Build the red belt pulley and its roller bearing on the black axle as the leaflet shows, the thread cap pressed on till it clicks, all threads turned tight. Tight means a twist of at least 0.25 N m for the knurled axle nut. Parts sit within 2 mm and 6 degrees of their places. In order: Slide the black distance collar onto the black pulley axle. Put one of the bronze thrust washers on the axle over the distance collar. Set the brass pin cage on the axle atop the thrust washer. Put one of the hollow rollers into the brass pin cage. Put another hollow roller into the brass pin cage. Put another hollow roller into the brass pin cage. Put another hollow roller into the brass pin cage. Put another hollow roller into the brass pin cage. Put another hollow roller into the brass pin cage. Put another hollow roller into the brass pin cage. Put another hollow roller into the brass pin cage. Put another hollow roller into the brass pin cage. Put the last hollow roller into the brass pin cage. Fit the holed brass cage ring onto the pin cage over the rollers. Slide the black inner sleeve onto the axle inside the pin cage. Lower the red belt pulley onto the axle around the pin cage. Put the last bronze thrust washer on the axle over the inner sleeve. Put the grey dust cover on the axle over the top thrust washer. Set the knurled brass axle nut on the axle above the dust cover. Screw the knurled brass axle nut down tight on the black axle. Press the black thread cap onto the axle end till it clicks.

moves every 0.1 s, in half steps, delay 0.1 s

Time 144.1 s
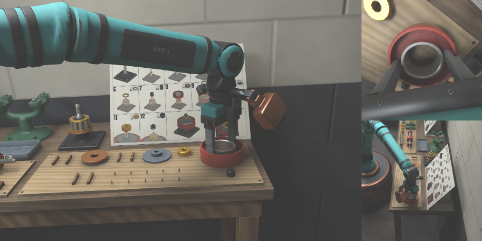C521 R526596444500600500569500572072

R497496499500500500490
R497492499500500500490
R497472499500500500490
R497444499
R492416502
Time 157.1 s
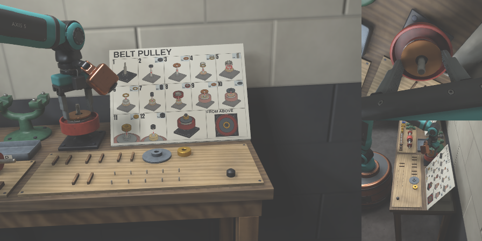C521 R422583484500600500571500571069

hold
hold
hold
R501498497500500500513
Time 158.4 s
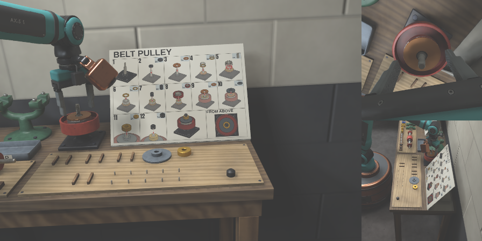C521 R422577484500600500571500571082

R570452461
R599480444
R614500436500498500466
R618516432
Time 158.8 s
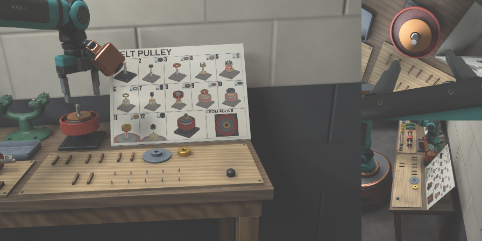C521 R431568479500600500571500571082

R618528432
R618538432
R616542433
R617544435501500497500
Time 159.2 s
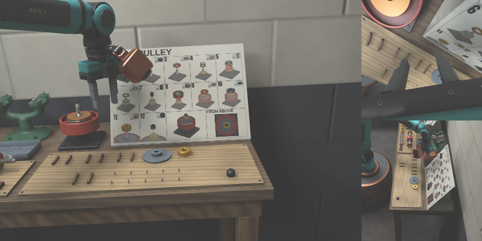C521 R450572469499600500570501571048

R617544435
R615546435
R612550437
R594560446499498498500
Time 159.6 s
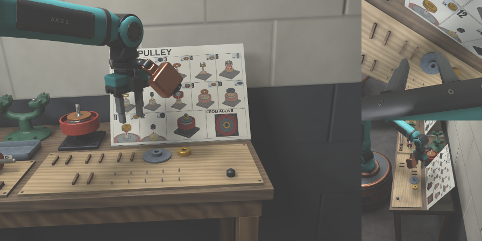C521 R469579458500600500570500572048

R571568458
R541572475
R520566486
R506544495
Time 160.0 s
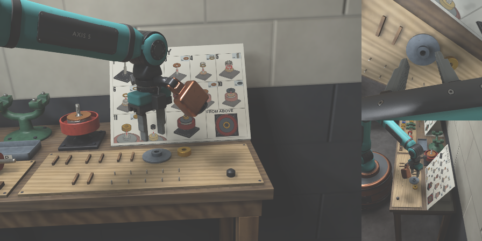C521 R482591450500600500569500572048

hold
hold
R497500499
hold
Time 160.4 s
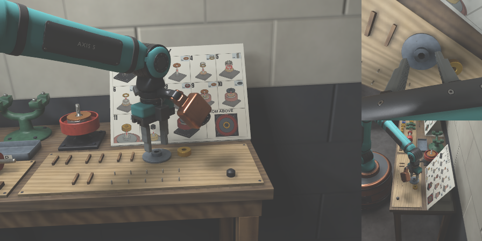C521 R483596450500600500569500572048

hold
hold
R499506498
R499516498
R499524498
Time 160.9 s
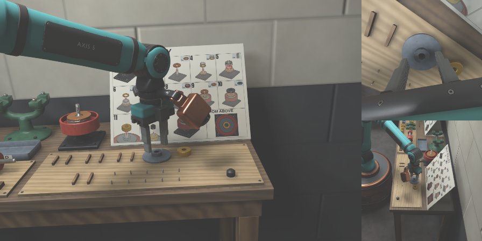C521 R483596450500600500569500572048

R498526501
R498518501
hold
hold
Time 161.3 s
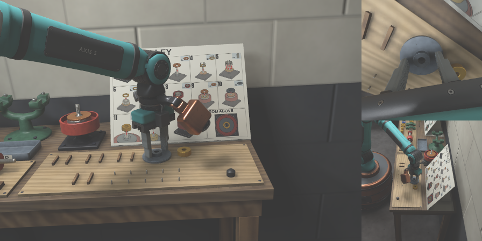C521 R483600450500600500569500572048

hold
R499496498500500500460
R499498498500500500460
R499498498500500500462
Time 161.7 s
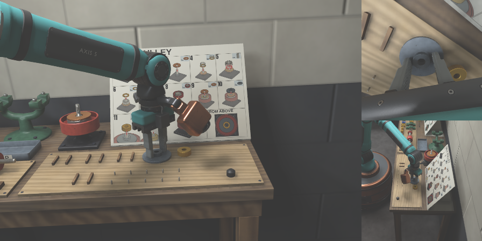C521 R483601450500600500569500572030

hold
R499494498
R499472498
R497446499
R494418501
R485408505
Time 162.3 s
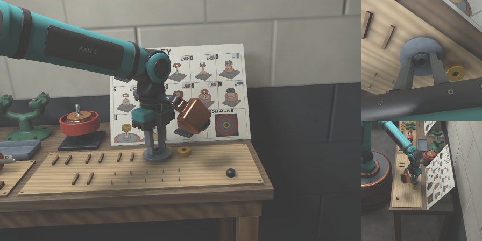C521 R483596450500600500569500572030

R461412520
R433422536
R405436552500502500500
R391444559
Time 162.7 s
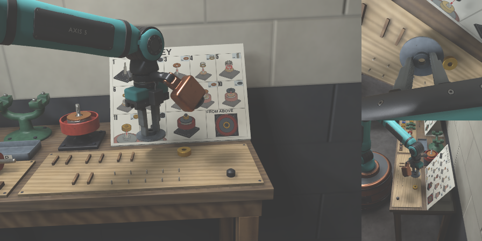C521 R476583454501600500569500572030

R383448561
R381450562
R379450563
R379452563
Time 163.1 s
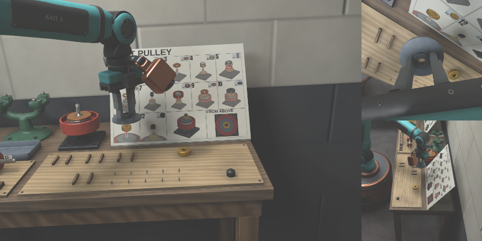C521 R460576463501600500570500571030

R378458565
R378466565501502502500
R378478565
R383490561
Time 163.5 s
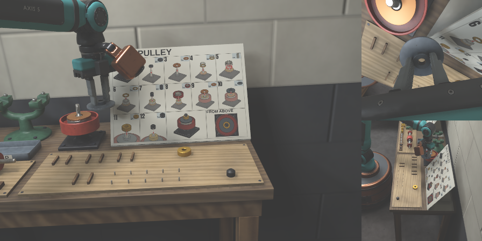C521 R441569474501600500570500571030

R403504548
R428514536
R461514520
hold
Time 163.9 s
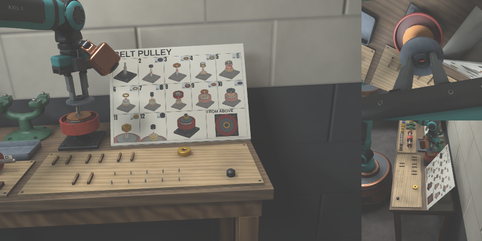C521 R424569483501600500571500571030

hold
hold
R499498498
R499502498
R501508497
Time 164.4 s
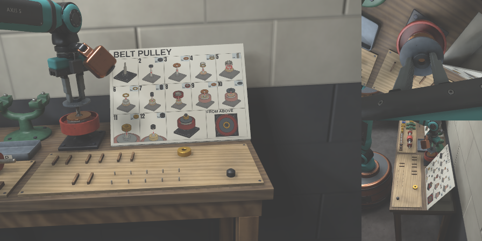C521 R422570484500600500571500571030

R501516497
R501528497
R501540497
R501546497
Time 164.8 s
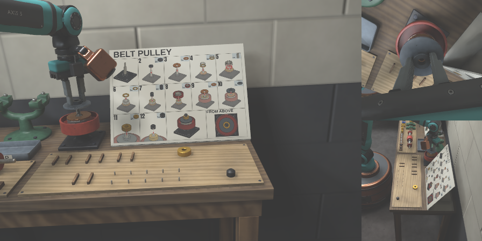C521 R422574484500600500571500571030

R501544497
R498530496
R498514496
hold
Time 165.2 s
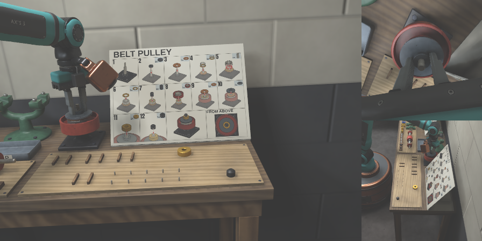C521 R422581484500600500571500571030

R501498497
hold
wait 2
R501498497500500500511
hold
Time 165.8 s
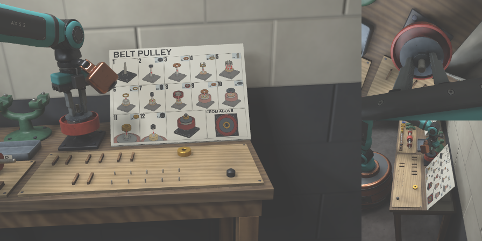C521 R422581484500600500571500571033

hold
hold
R499494498
R499472498
R501446497
